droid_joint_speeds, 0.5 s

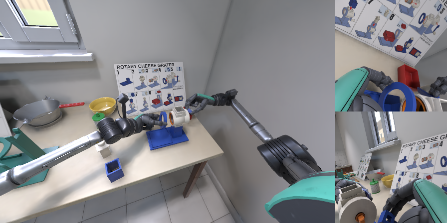R joints 48 46 -19 55 127 -89 -37, 544 -307 124, -27 82 -51, 77 50 39, 16, tips 15 28 125, 23 60 126, 7 59 125, -10 42 56, -22 42 51. L joints 69 29 -76 103 -134 32 -59, 513 -149 118, -11 -96 -26, -91 -1 42, 68, tips 14 -10 125, 24 -94 127, 6 -93 125, -10 -43 56, -22 -42 51. Torso joints 210. Base. Camera 159 -31 470, 72 -30 -62, -33 -94 6

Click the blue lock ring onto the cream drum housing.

[-0.65, 0.16, 0.31, 0.46, 0.35, 0.42, 0.47, 0.98, 0.000, 0.000, 0.000, 0.000, 0.000, 0.000, 0.000, 0.000, 0.000, 0.000, 0.000, 0.000, 0.000, 0.000, 0.000, -0.37, -0.09, 0.23, 0.05, -0.36, -0.11, 0.38, 0.44, 0.000, 0.000, 0.000, -0.002, 0.000, -0.001, 0.000, 0.000, 0.000, 0.000, 0.000, 0.000, 0.000, 0.000, 0.000, 0.000, 0.000, 0.000, 0.000]
